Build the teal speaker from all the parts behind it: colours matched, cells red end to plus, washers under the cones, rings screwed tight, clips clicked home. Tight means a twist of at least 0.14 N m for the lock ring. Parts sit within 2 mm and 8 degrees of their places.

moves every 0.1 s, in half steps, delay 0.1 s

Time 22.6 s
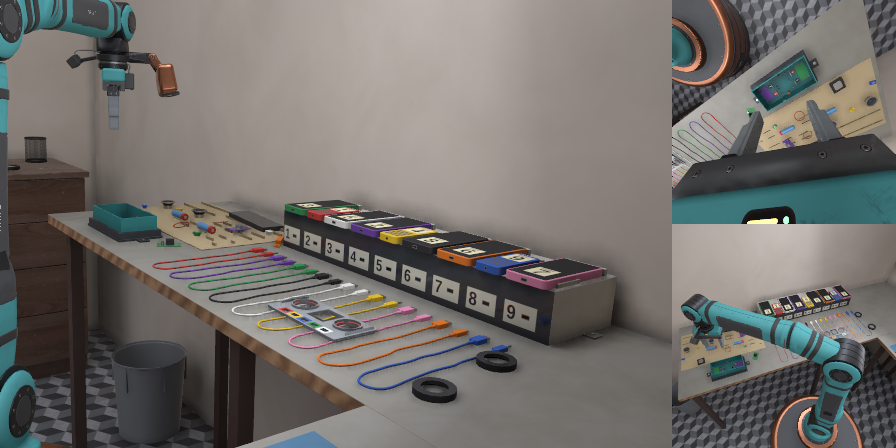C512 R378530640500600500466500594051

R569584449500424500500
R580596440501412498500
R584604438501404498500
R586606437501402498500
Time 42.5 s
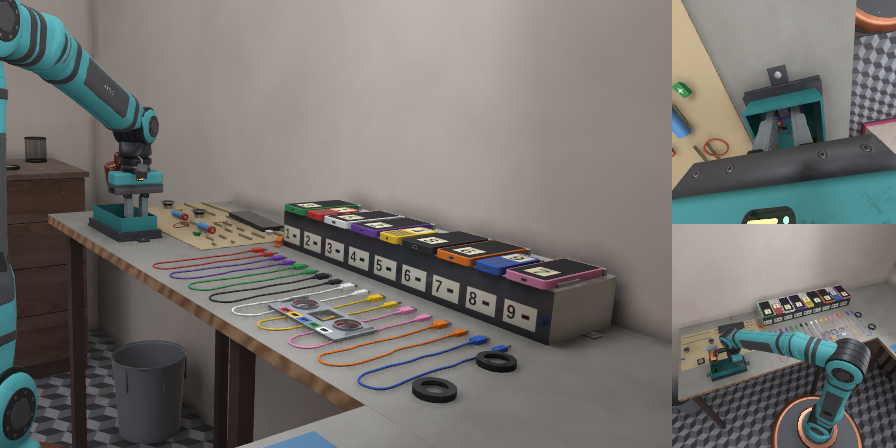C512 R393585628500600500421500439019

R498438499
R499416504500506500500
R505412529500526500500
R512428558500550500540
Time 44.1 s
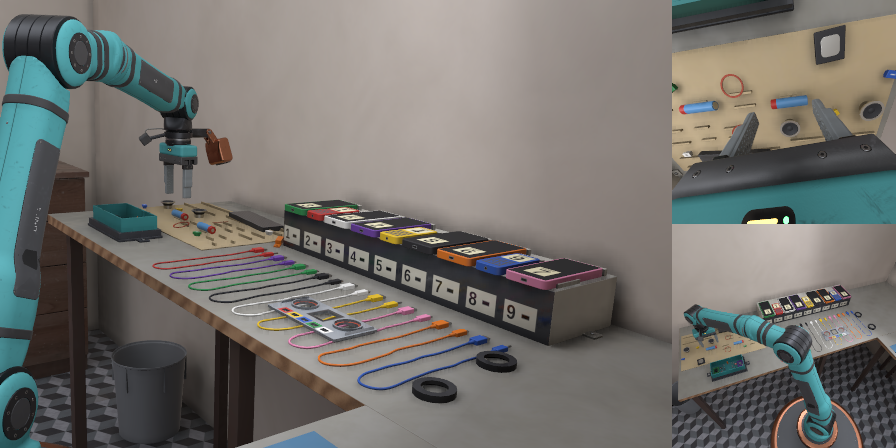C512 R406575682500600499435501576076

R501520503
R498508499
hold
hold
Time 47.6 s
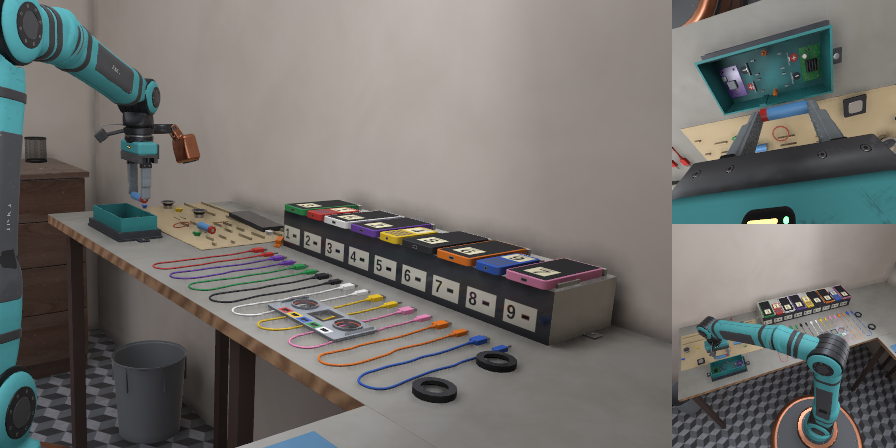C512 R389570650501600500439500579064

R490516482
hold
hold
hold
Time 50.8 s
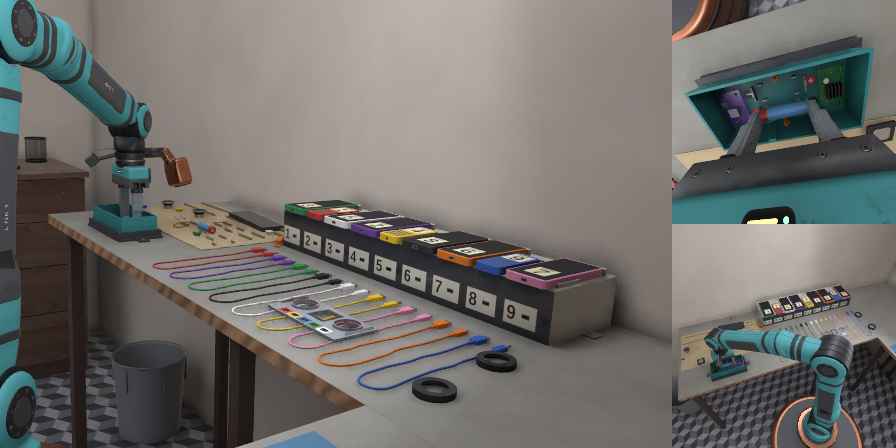C512 R386584643501600500439500579064

R499522497
R499522497
R499522497499500502500
hold
hold
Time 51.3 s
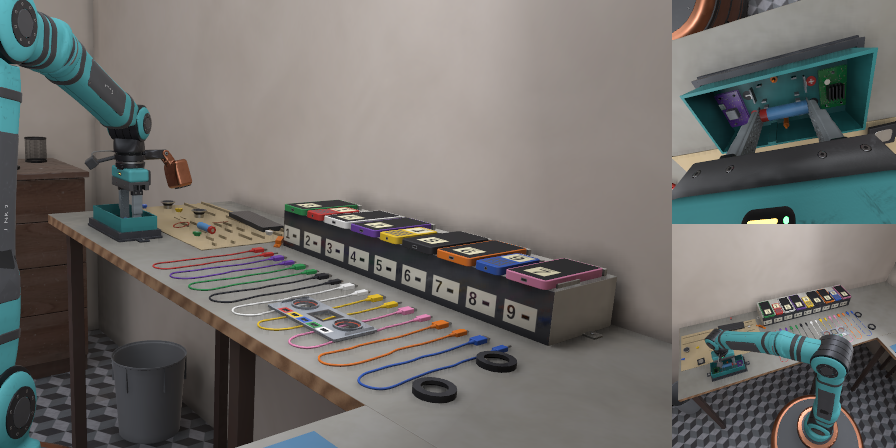C512 R386585643500600501439500579064

hold
R499508497
R499498497498500499510
R499496497500500500506
hold
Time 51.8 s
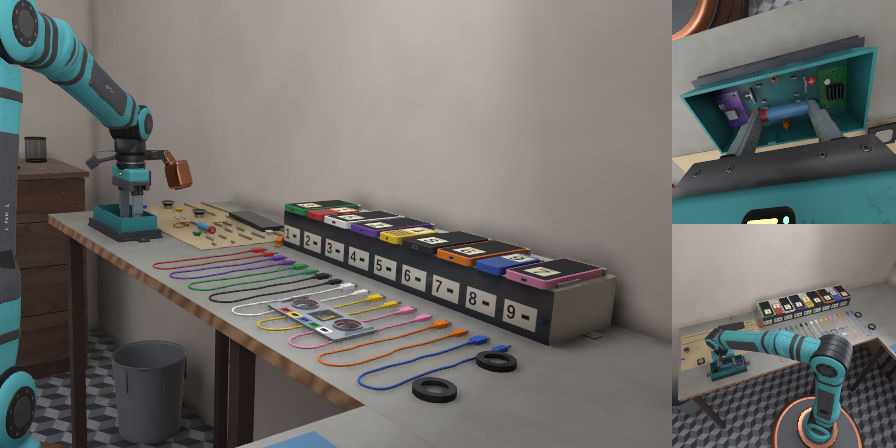C512 R386585643500600500439500579071

hold
hold
hold
R497484498
R498468499
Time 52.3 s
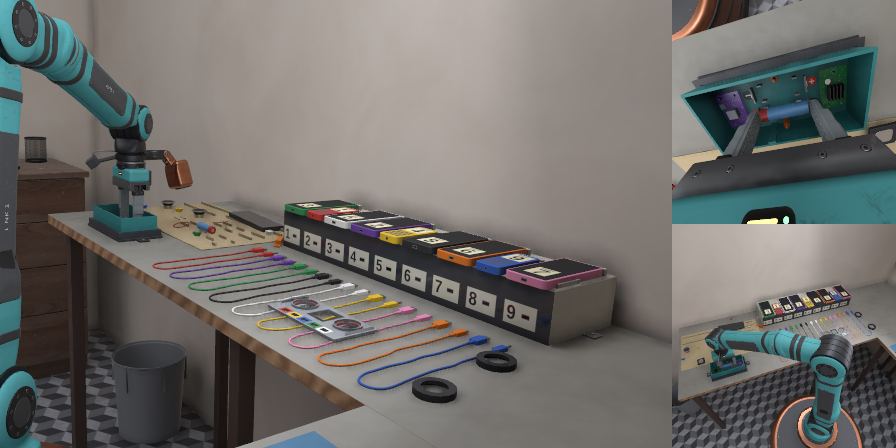C512 R386585643500600500439500579070

R506440499
R517424499
R547430504
R578454508498500499505
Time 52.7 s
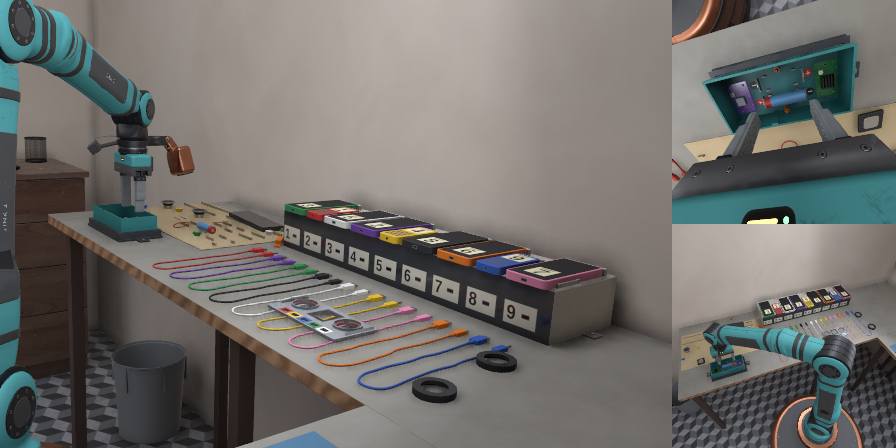C512 R388575643500600500439500579070

R608486513
R623504513
R630514513
R627516514
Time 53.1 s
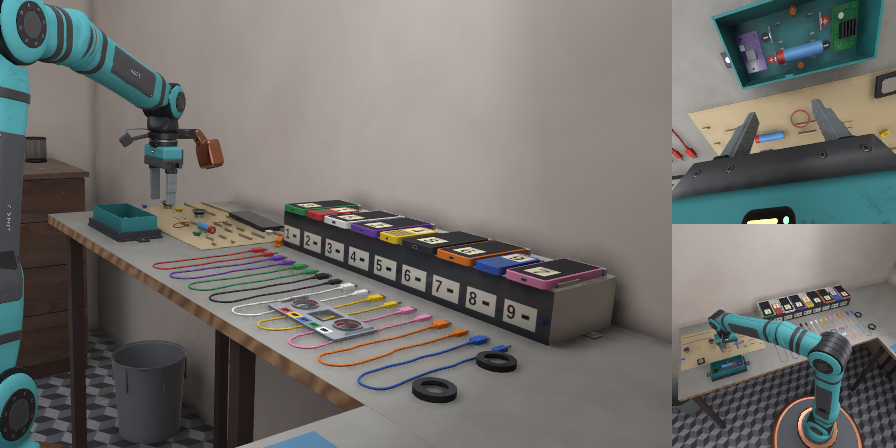C512 R407572646500600499439500579075

R613516514499500497500
R592518510
R559520505
R531524501
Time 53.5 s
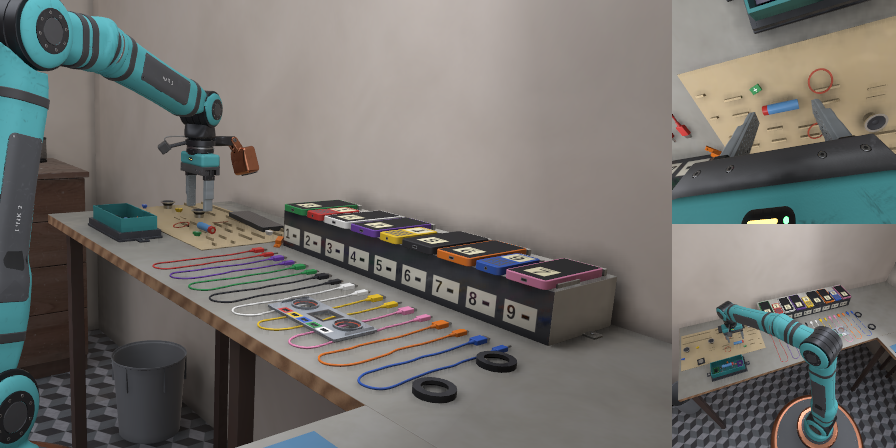C512 R427576649500600499438501579075

R510516499
hold
hold
hold
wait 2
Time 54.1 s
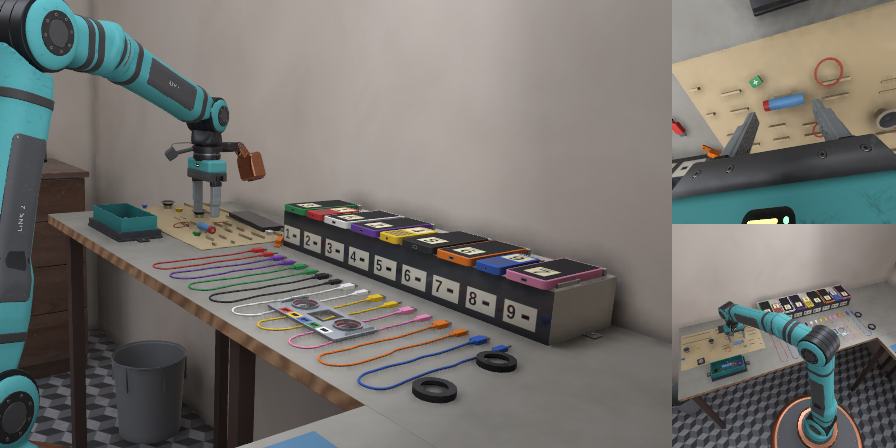C512 R429579649501600499439501579075

hold
R499512497
R499526497502500501500
R501536496
R499534497
R499524497
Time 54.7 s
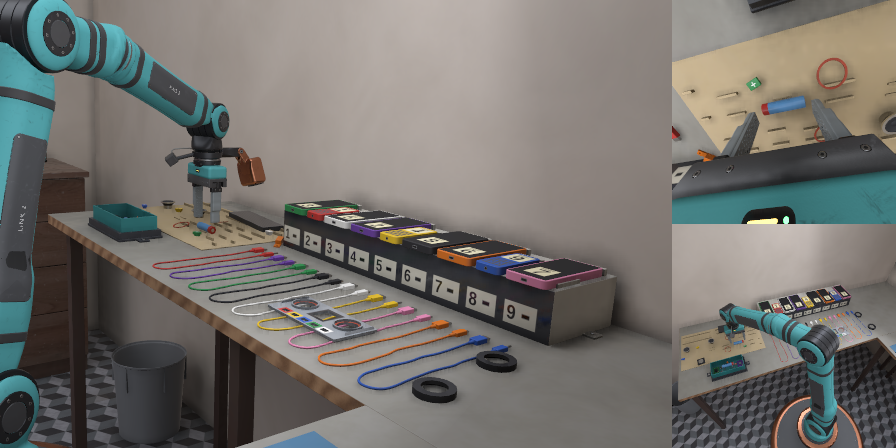C512 R429582649500600499438501579075

R498514499
hold
hold
R499496497502500501477
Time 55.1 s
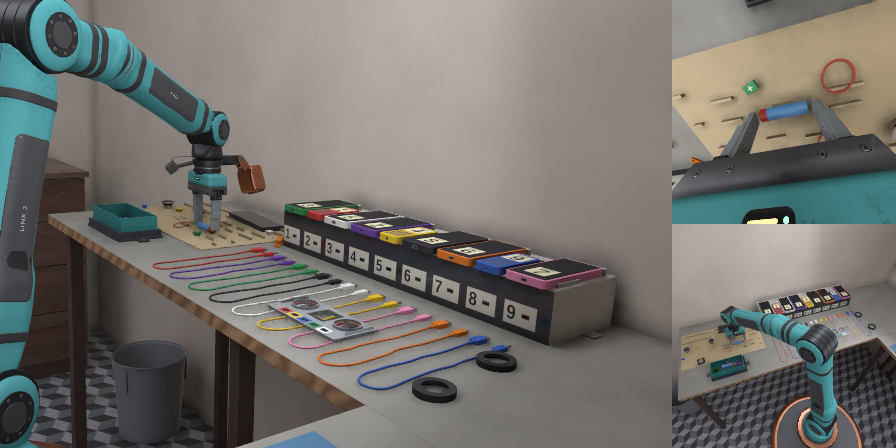C512 R430587649500600499439500579075

hold
hold
R498498499
hold
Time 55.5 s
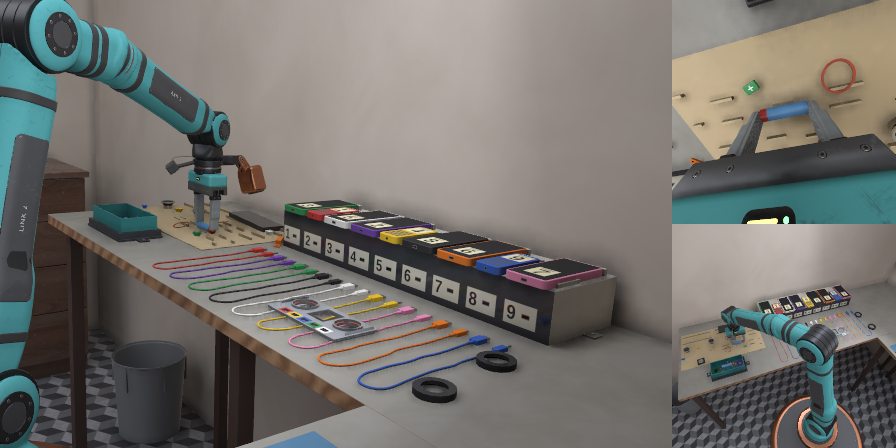C512 R430586649500600500438500579064

hold
R498482499
R497464498
R493430496501490498500
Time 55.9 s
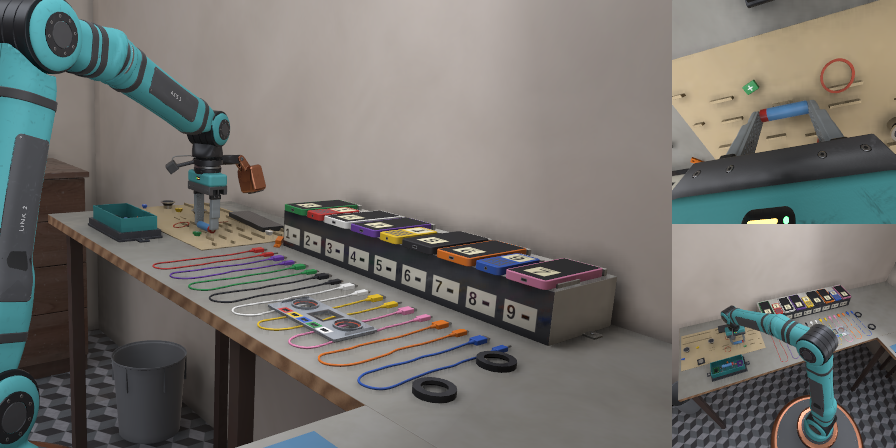C512 R430586649500600500438500579064

R484410495501476498500
R471420493500448500500
R457450489500424500500
R448480488500408500500
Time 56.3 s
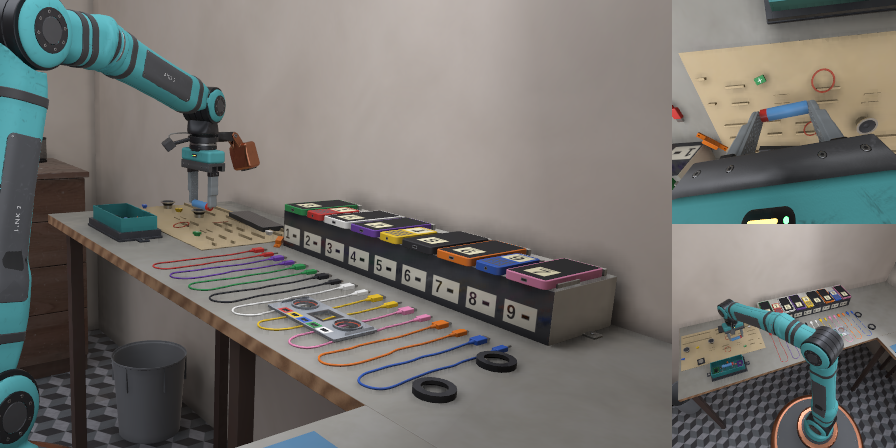C512 R426572648500600500424500565064

R446490488500404500500
R444494487500404500500
R445494486500404500500
R445496486500404500500
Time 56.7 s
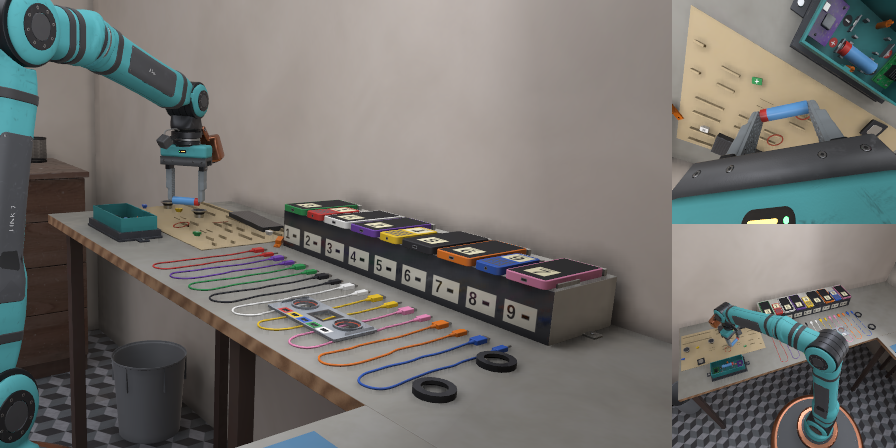C512 R418570647501600500402501517064

R447494487499402502500
R446496488499402502500
R446494488499402502500
R444494487500404500500
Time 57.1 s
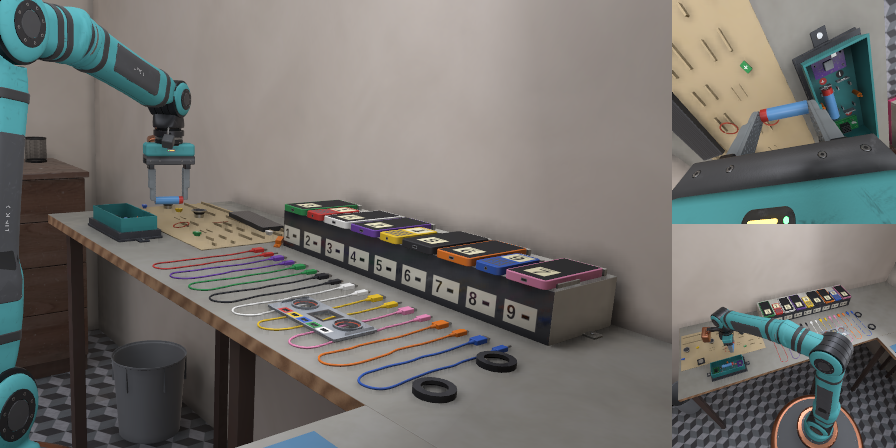C512 R408570644501600500410501457064

R445494486500404500500
R447494487500404500500
R447496487499402502500
R446496488499402502500
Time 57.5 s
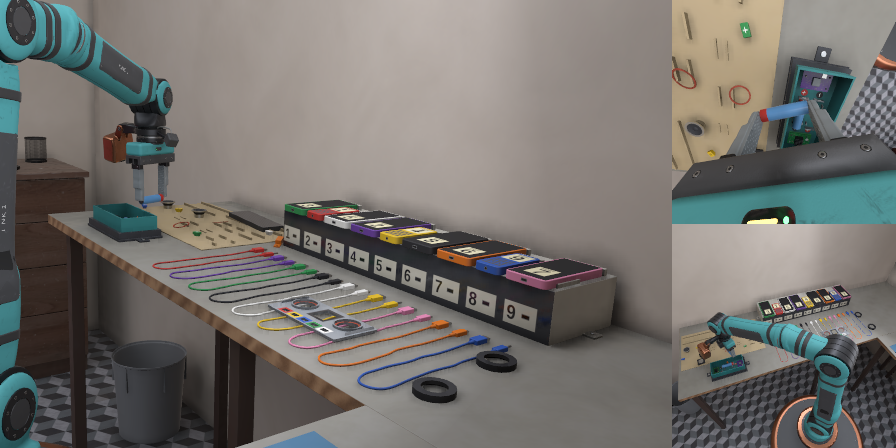C512 R397570642501600501458501409064

R444496487499402502500
R444494487500404500500
R447494487500404500500
R451496487500412500500
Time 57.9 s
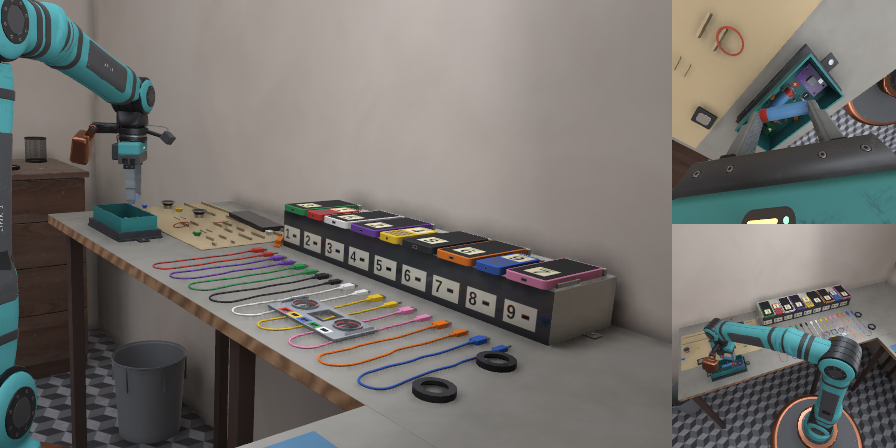C512 R389569640500600500511500401064

R456498490500422500500
R468510494500446500500
R482520495500468500500
R493520496
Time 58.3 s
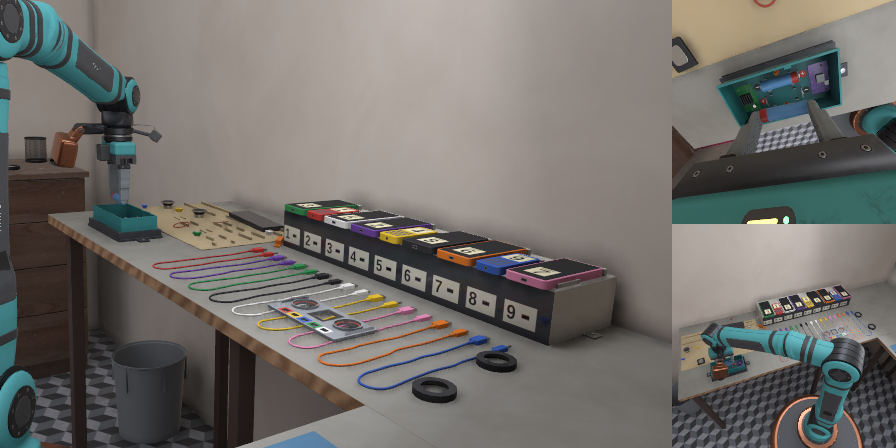C512 R381570639501600501557500418064

hold
R497498498500500500500
R498496499
hold
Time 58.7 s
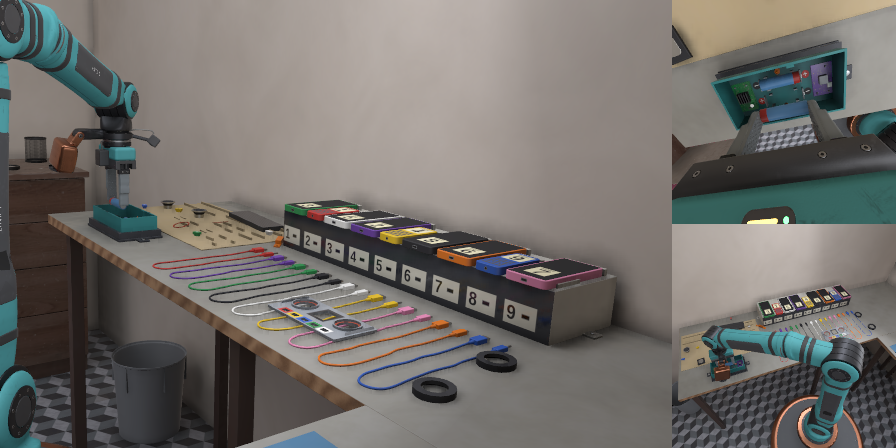C512 R380572639500600501561500421064

hold
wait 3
R499506497
R499516497
R499532497502500501500
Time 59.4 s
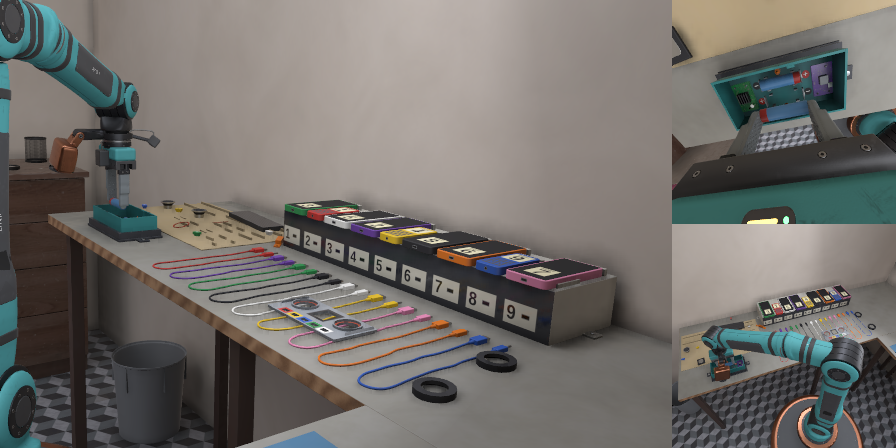C512 R380573639500600501561500421064

R498544499503500502500
R498542499
R498530499503498502500
R499516497
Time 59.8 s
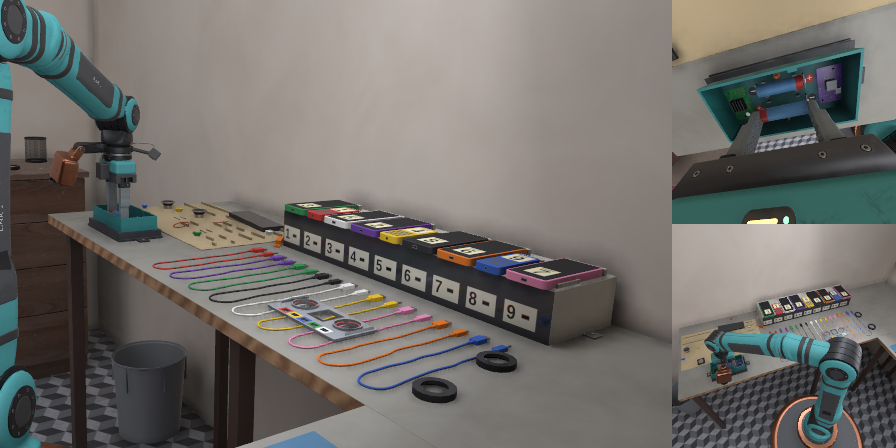C512 R380581639499600502561502421064

R498508496
R501502496
hold
R502498494
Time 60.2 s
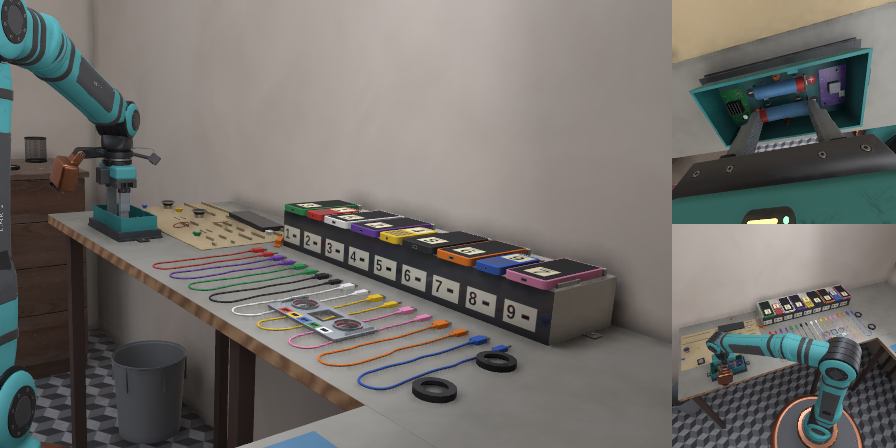C512 R380583639499600502562503422064

R501498496
hold
R499500497497502498500
hold
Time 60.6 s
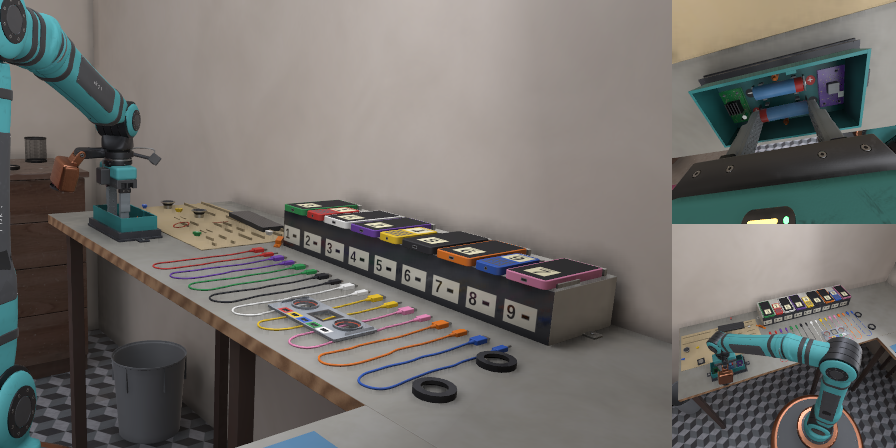C512 R380583638498600503562503422064

R498500499495500497500
hold
hold
hold
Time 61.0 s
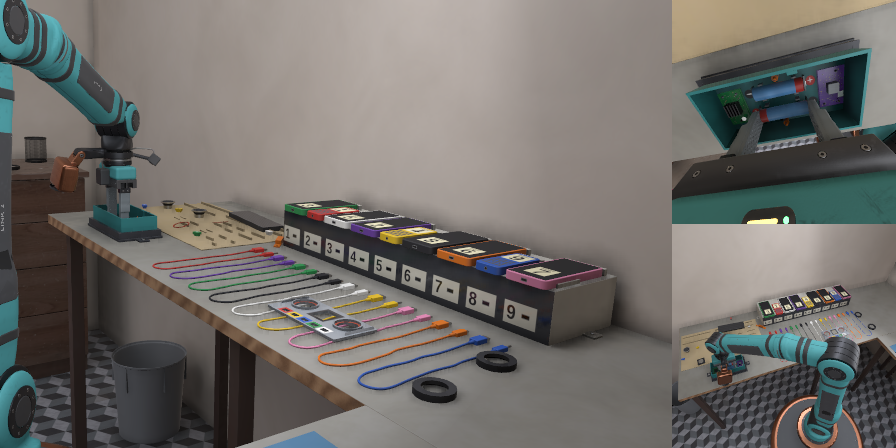C512 R380583638500600500562500421064

R498508499
R498518499
R498522499
R498522499
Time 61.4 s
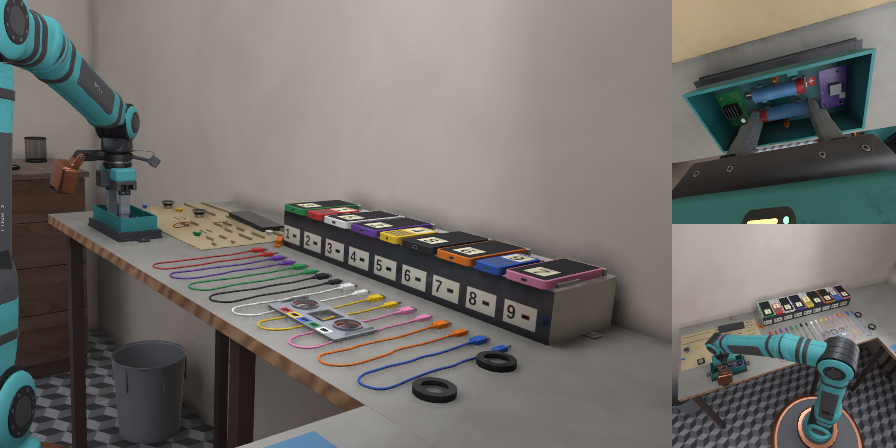C512 R380585639500600500562500421064

R498520499
R498522499
hold
hold
R499510497
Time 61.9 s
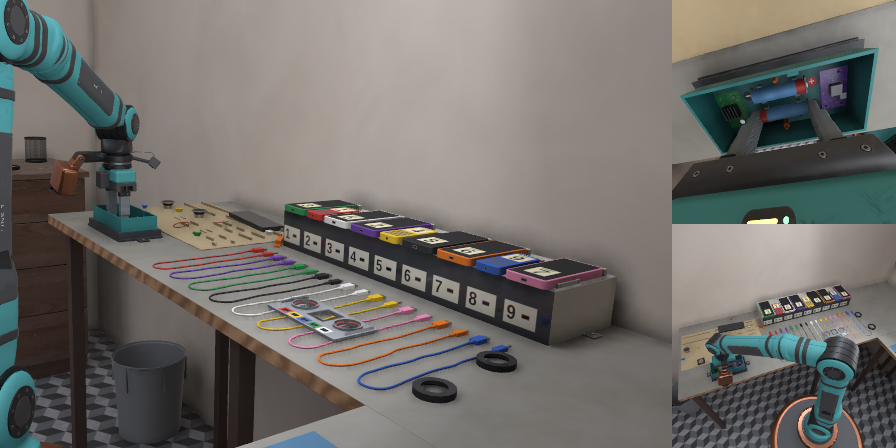C512 R380585639500600500562500421064

R499498497500500500510
R499496497500500500506
hold
R498494496
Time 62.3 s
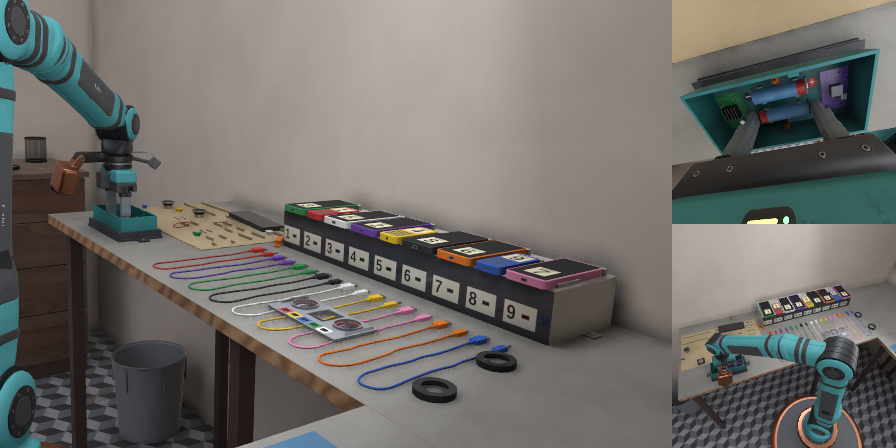C512 R380585639500600500562500421070

hold
hold
hold
R498482499
R501466498
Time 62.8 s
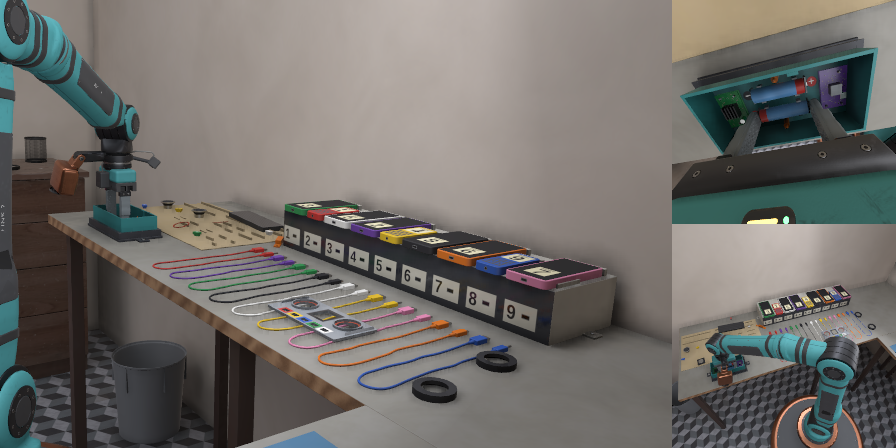C512 R380585638500600500562500421070

R509436497501502498500
R525420495502506497476
R560430492502516494500
R596458488500524488500
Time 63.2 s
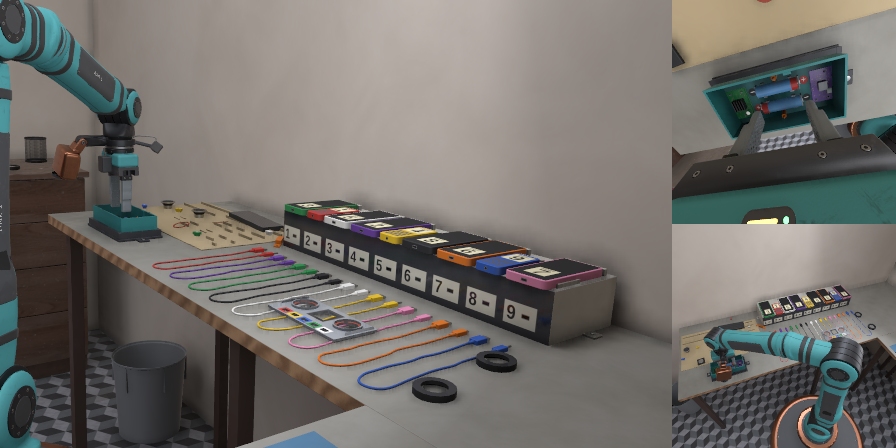C512 R383574638501600501560500420049

R627488485500530486500
R641502482503534485500
R649510480504536483500
R651512481505536482500
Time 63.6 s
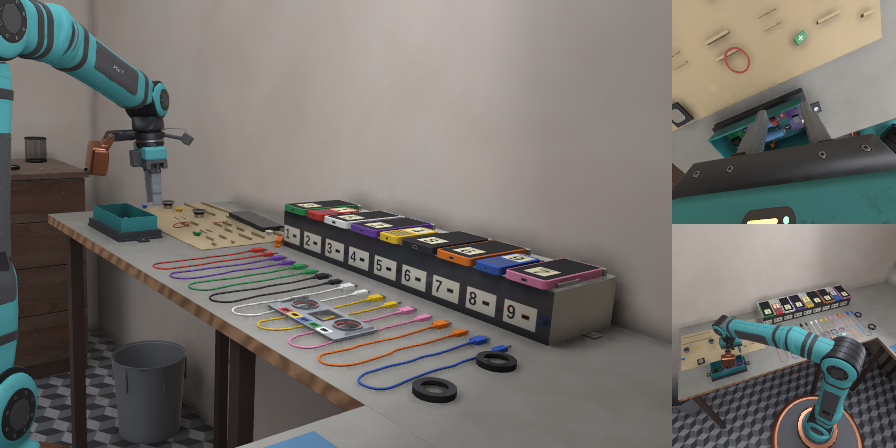C512 R405572636509600501544497410046

R651514481505536482500
R651512481506536483500
R649512480506536483500
R649510480509534482500
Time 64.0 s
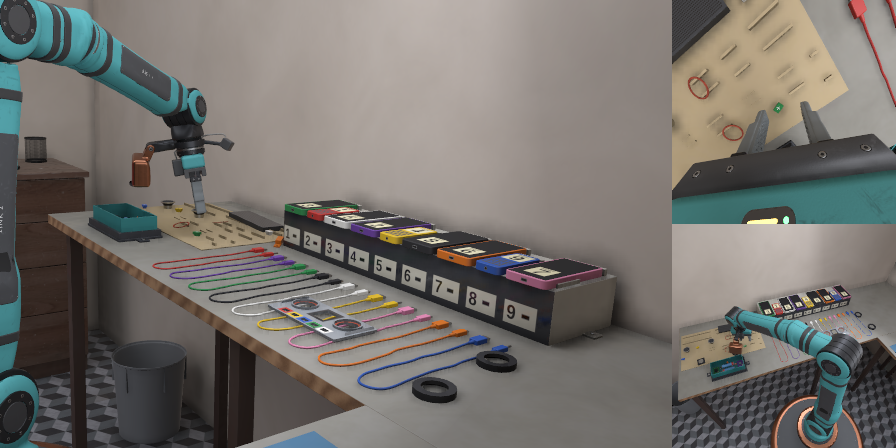C512 R433574633519598501522497403046

R649512480509534482500
R646512481509534482500
R631512482508530484500
R609512487507524486500
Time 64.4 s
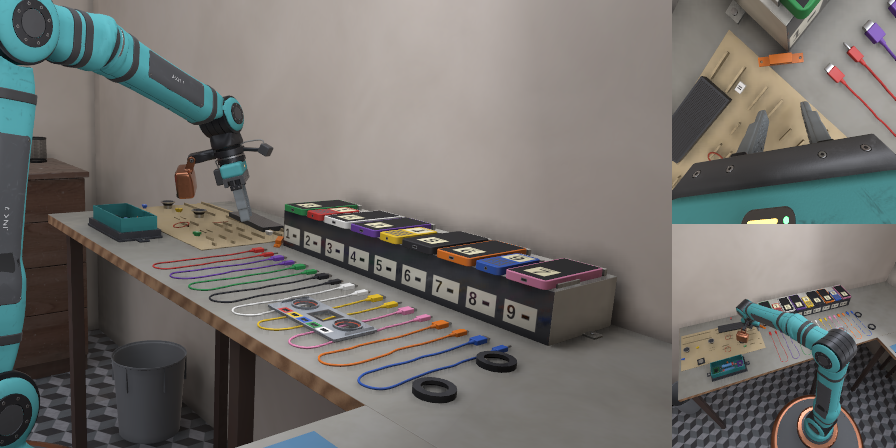C512 R459577630528596501501501400046

R572518492507516490500
R539524495504510493500
R515520495
hold
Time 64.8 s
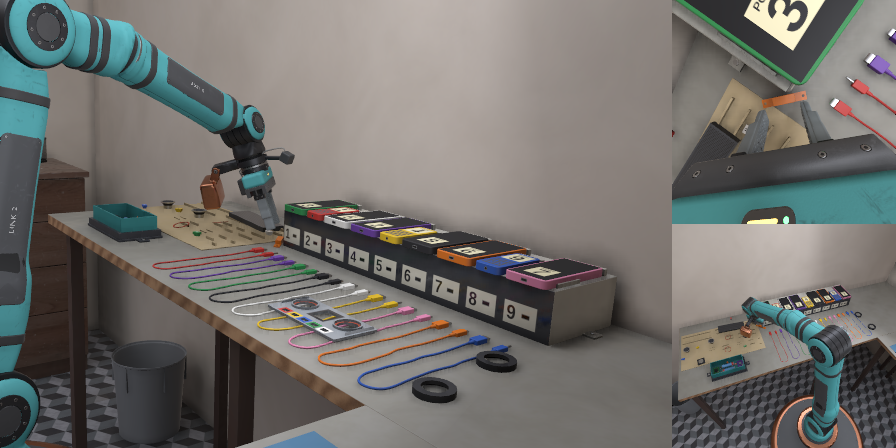C512 R472581629533594501491504401046

hold
R498498499
hold
R498498499
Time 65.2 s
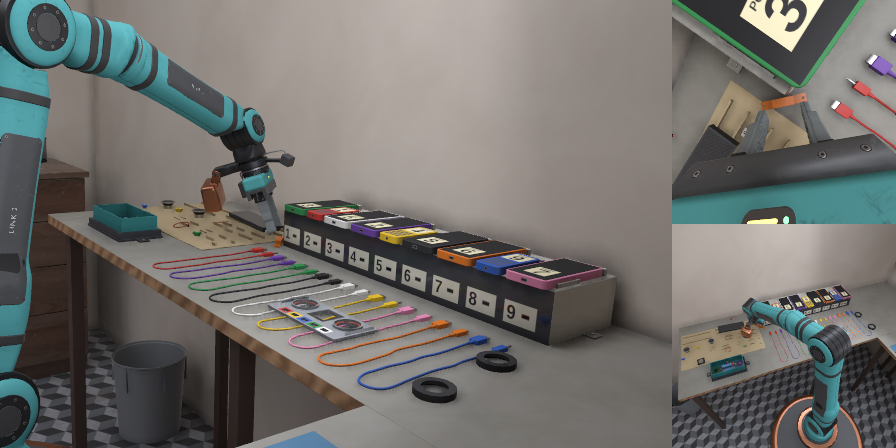C512 R472581629534594501491504401046

hold
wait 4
R504510498
R508522498499500497500
R510532499
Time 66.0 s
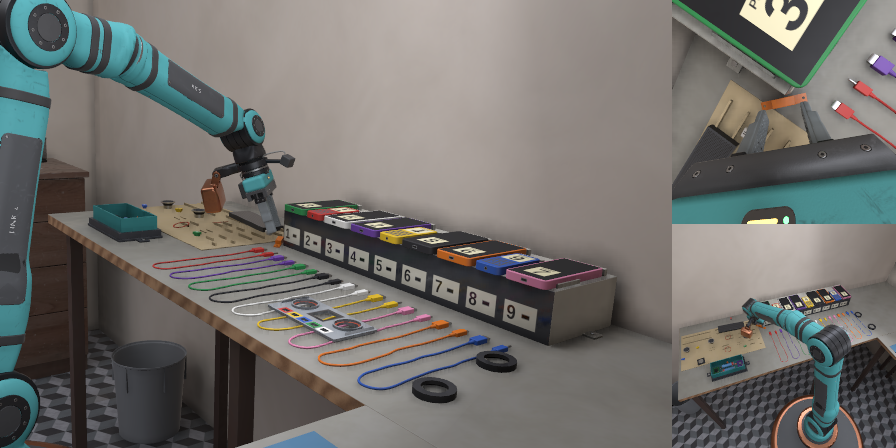C512 R472582629534594501491504401046

R510532499
R508522498
R504512498
R501502498
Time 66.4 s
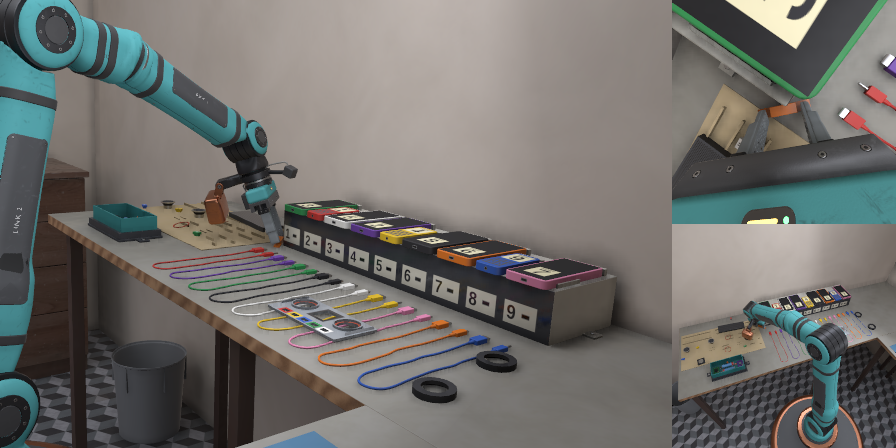C512 R474588629535594501491504401046

hold
R499498497500500500477
hold
hold
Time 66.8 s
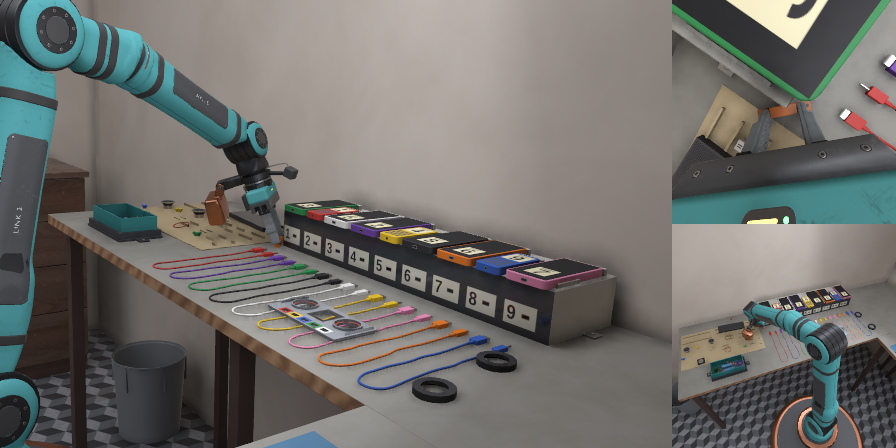C512 R474588629535594501491504401035

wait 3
R498486499
R493472496500498500500
R479452484500490500500
R459444468500480500500
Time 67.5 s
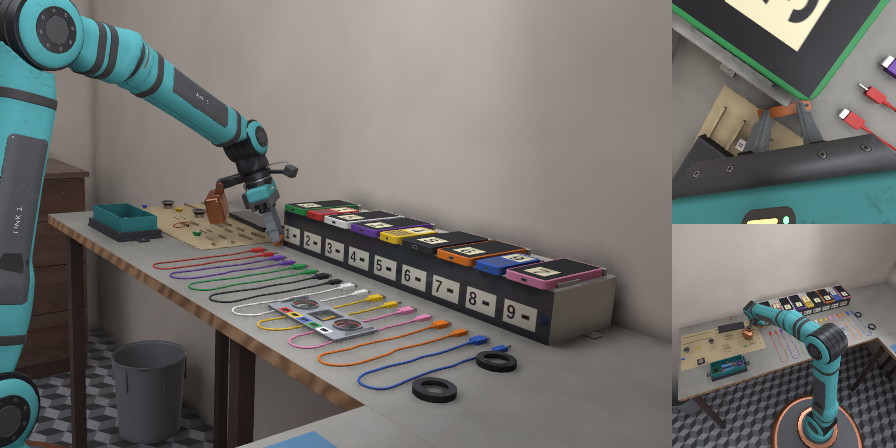C512 R474587629535594501491504401035

R432454451500470500500
R409474438499460502500
R397494428499454502500
R390500424498452499500
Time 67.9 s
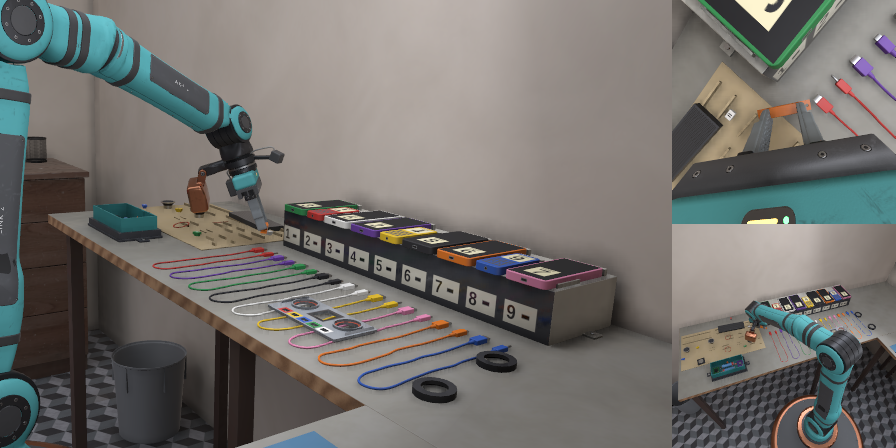C512 R464579622534594506508504400035

R388500422498450499500
R388498422498450496500
R392500425499450497500
R397502428501454496500
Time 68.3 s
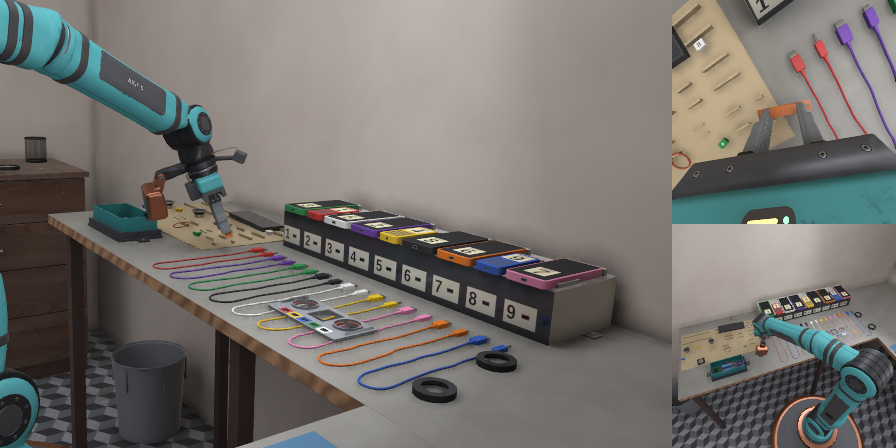C512 R447579610533593514535502406035

R410514437499460497500
R427528450499470497500
R458536470498482499500
R478534486
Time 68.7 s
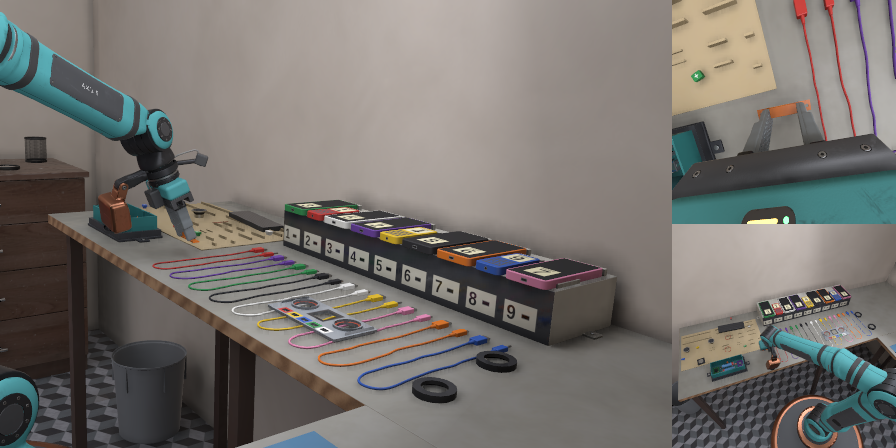C512 R429581597530592523559501419035

R493528496500496500500
R497524498
R498514499
hold
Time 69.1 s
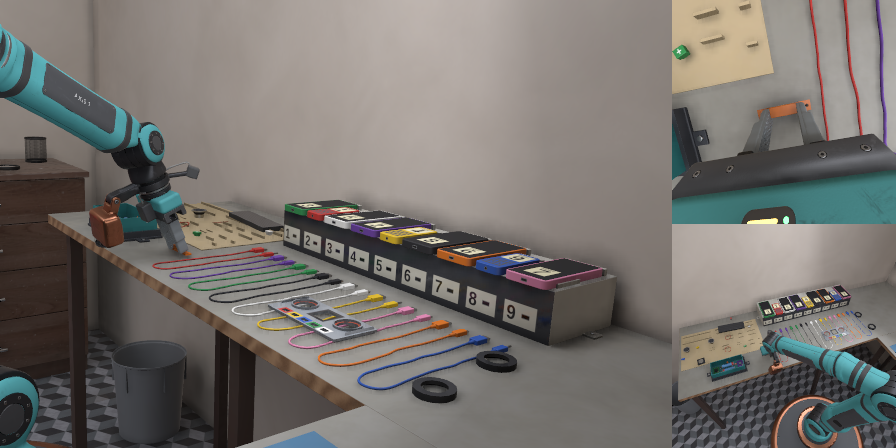C512 R425588595529592525564500423035

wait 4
R500500500
hold
hold
hold
R497500501500500500510
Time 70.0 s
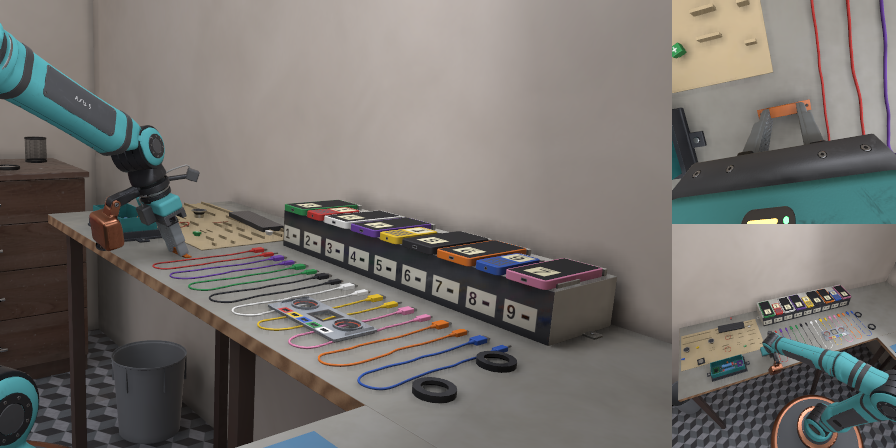C512 R425589595529592525564500423035

hold
hold
R498498499
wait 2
R494484494
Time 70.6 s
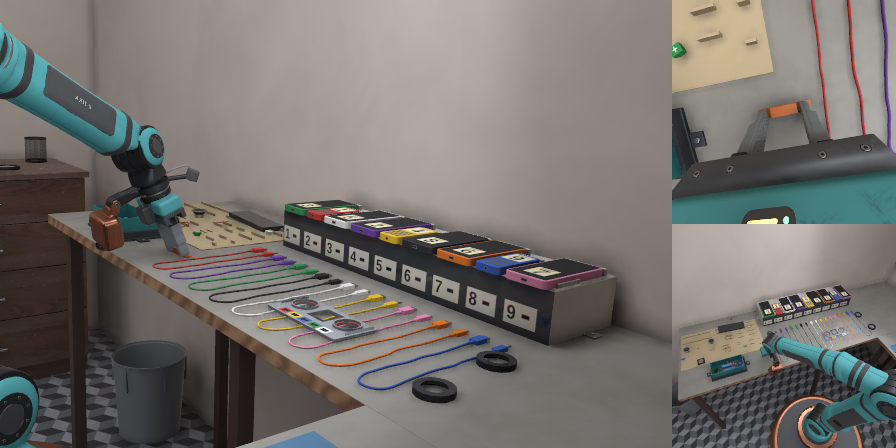C512 R425589595529592525564500423045

R491470492500502500500
R491456492501508503500
R493454496503518507479
R497468501504538517500
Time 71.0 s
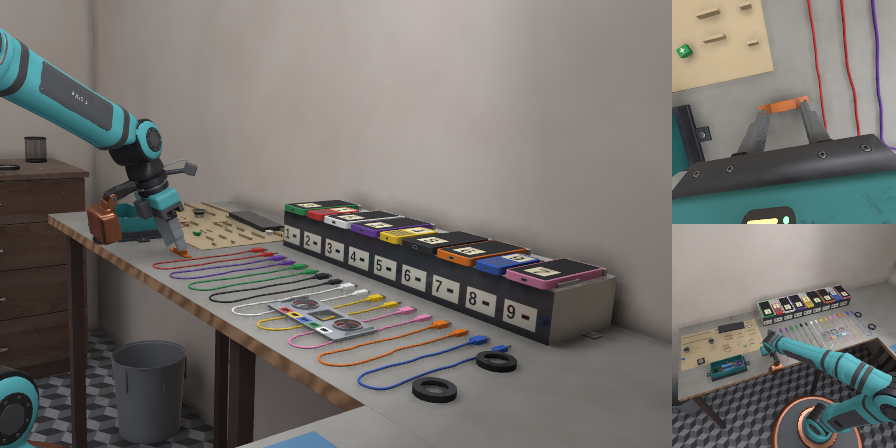C512 R424585594529592524563500422045

R501484503505558522500
R502496504505576529500
R502500504505588529500
R503500502502594530500
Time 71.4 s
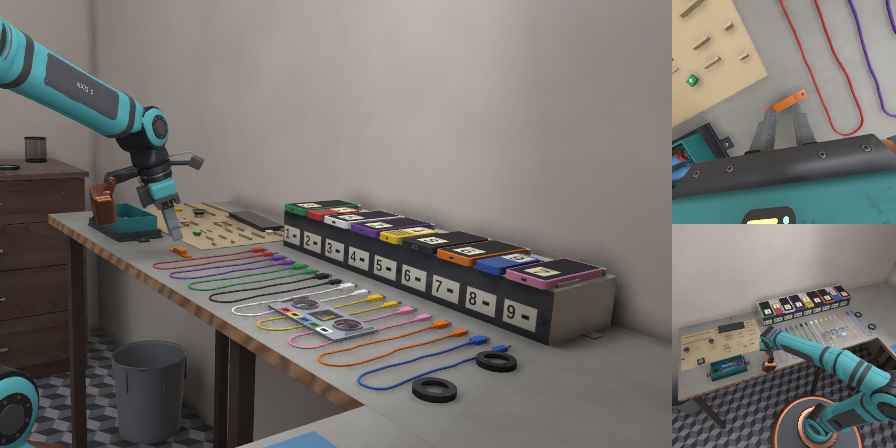C512 R424581594524595518535509407024

R502500504500594526500
R503498502496594524500
R502498501494594520500
R502498501494590517500
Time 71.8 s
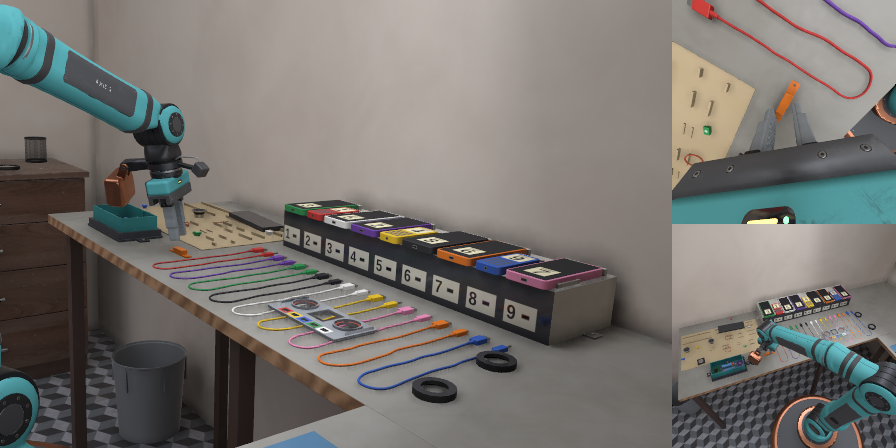C512 R425581595514599507475510404024

R501498503493582514500
R501498503493562510500
R500498500494542506500
R499498497496522502500
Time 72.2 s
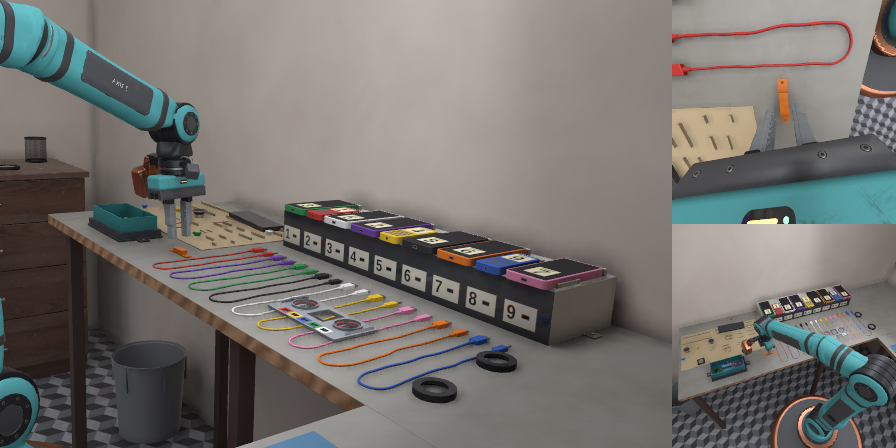C512 R425581596505600497430502429024

hold
hold
hold
hold
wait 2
